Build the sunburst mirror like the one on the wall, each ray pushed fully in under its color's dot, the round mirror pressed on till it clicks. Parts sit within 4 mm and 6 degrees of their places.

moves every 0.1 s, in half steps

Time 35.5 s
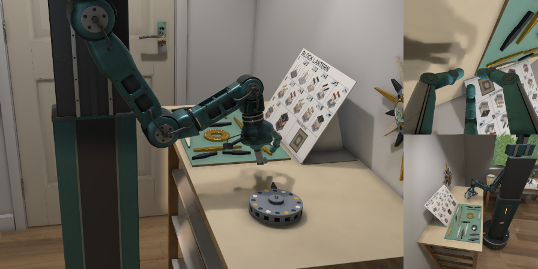C523 R548668625535577554519438576029t500477652i519511652m480511652e473635588

R499504560538576522500
R497504561535574524500
R496504560531572527500
R492502557530572532500
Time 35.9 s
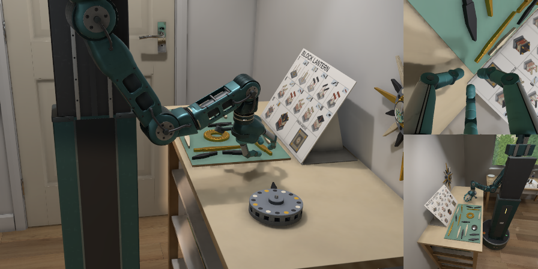C523 R548669639550572549563432536029t500477652i519511652m480511652e472635591

R488502555525572539500
R485502555519572543500
R480500554511570546500
R475496555504570551500
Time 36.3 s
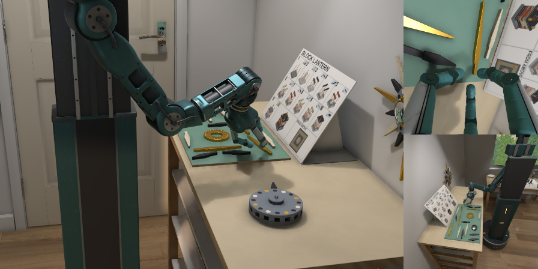C523 R543670650546583532589456487029t500477652i519511652m480511652e476631598

R469492557500570552500
R467488560497572551500
R464484567493576549500
R464480570492578547500
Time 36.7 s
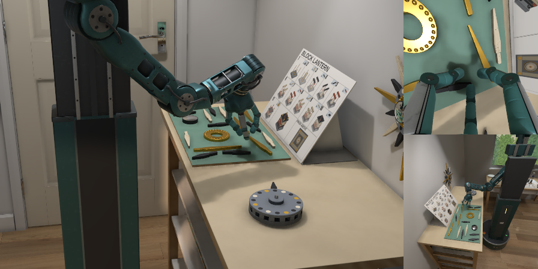C523 R536667664523597509579487440029t500477652i519511652m480511652e483621609

R465478572495578541500
R471480565496570535500
R479484550499554526500
R487490529499534516500
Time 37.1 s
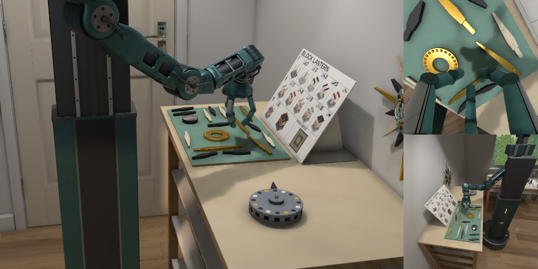C523 R530663676501600500545499411029t500477652i519511652m480511652e486612618

R494496512500516507500
hold
hold
hold
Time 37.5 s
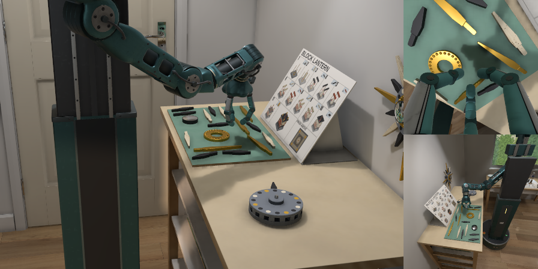C523 R529663677499600500541501409029t500477652i519511652m480511652e486612619

B498500500
B489500499
B474500498
B459500497
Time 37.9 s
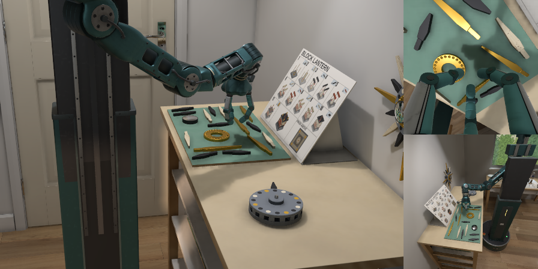C523 R528663682499600501541501409029t500477652i519511652m480511652e485612624

B449500496
B445500495
B446500495
B453500495
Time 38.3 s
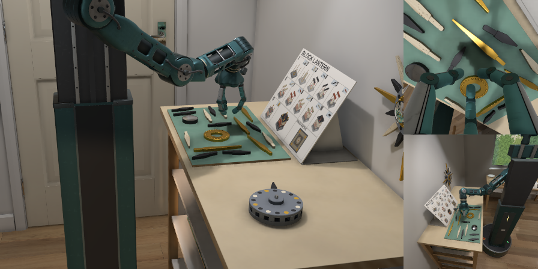C523 R524663706500600500540500408029t500477652i519511652m480511652e480612645

B466500496
B481500498
hold
hold
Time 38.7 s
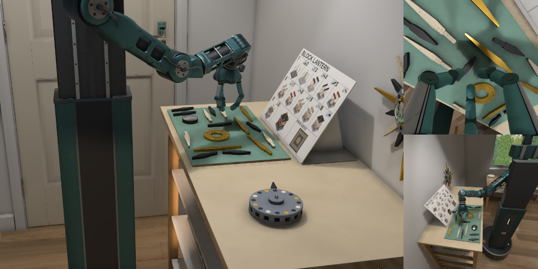C523 R523663712500600500540500408029t500477652i519511652m480511652e479612655

hold
hold
hold
hold
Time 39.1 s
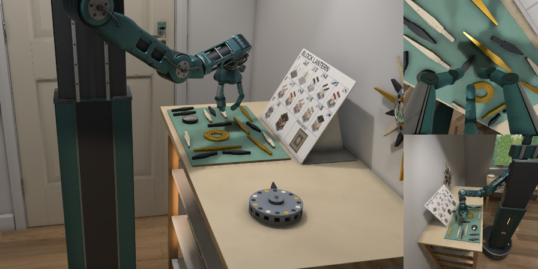C523 R523663712500600500540500408029t500477652i519511652m480511652e479612654

hold
hold
hold
hold
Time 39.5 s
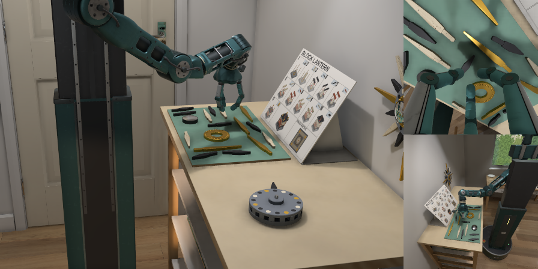C523 R523663711500600500540501408029t500477652i519511652m480511652e479612654

R498518501
R498538501
R497558500
R499566498499500498500
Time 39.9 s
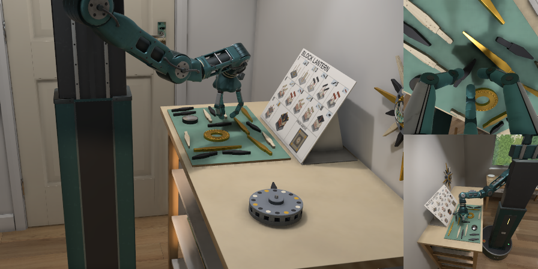C523 R523672712499600500540500408029t500477652i519511652m480511652e478612654

R499556498
R500536500
R501516502
R500504500
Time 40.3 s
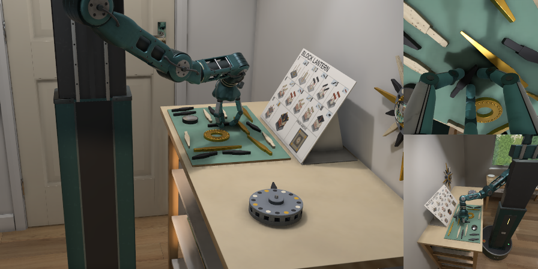C523 R523679712500600500540500408028t500478652i519511652m480511652e479611655

Ri501500501
Rt500502501i499499501m501499501
Rt500504501i497498501m503498501
Ri496498500
Rt500506500i495497500m505497500
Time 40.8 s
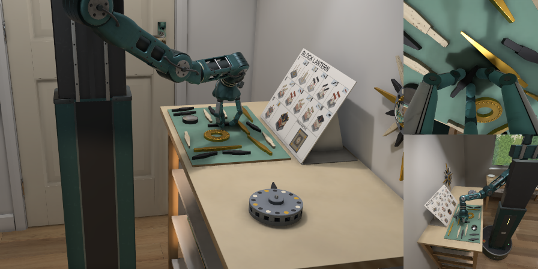C523 R523678712500600500540500408023t500480653i517510653m482510653e479611655

Rt500504500i495497500m505497500
Rt500502499i499499499m502499499
Rt500504498i497498498m504497498
hold
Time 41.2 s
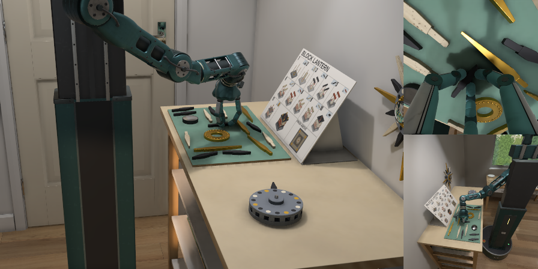C523 R523678712500600500540500408020t500481653i515509652m484509653e479611655

hold
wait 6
R499490498
R503474493
R515466472501508502500
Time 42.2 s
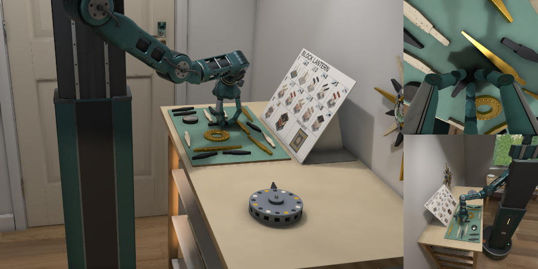C523 R523676711500600500540500408019t500481653i514508652m484509653e478612654

R528472443501516504500
R543482413498524504500
R552492391497532502500i499499499m503497498
R555500382497536502500i499499499m503497498
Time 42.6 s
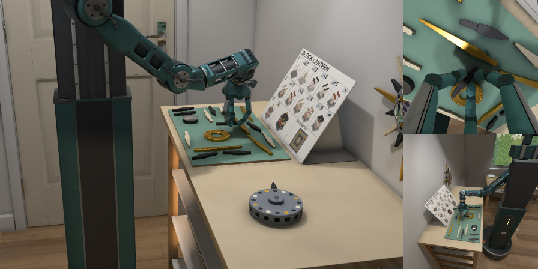C523 R531672694498600500523500403019t500481653i514508652m484509653e480618644

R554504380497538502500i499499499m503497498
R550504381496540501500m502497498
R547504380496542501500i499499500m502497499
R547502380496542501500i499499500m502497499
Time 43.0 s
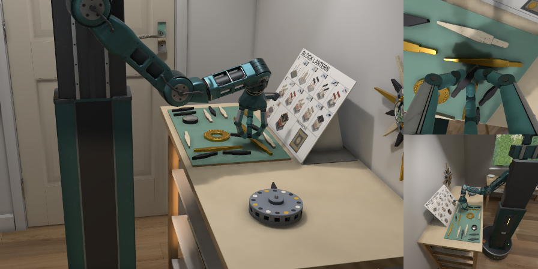C523 R542673668496600498493498400019t500481653i515508652m484509652e481622630

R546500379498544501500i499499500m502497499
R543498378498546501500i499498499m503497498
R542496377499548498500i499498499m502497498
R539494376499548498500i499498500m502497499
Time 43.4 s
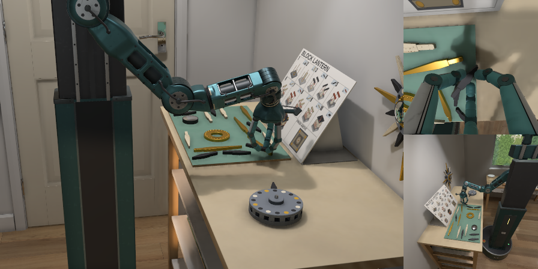C523 R551672641495600499460497408019t500481653i514508652m484509652e482623618

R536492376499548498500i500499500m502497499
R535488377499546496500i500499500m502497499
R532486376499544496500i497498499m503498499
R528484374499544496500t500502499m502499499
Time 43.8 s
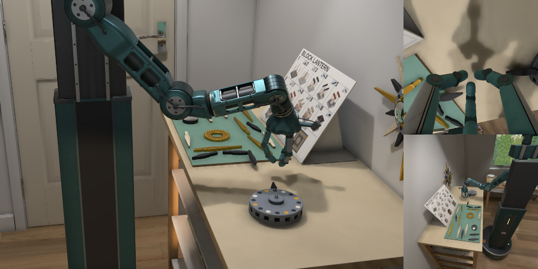C523 R559670614497600501431499428014t500485652i514508652m486508651e483622607

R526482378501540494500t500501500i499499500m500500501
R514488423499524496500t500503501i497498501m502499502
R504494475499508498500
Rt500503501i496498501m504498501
